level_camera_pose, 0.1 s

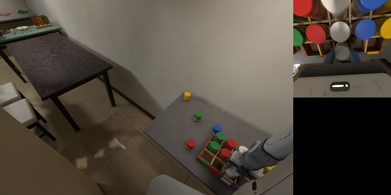R 427 689 179, 0 100 0, 73 0 -68, 47. Base. Camera 773, 0 71 71, 100 0 0
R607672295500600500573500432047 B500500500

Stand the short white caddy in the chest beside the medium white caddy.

R607676295500600500573500432039
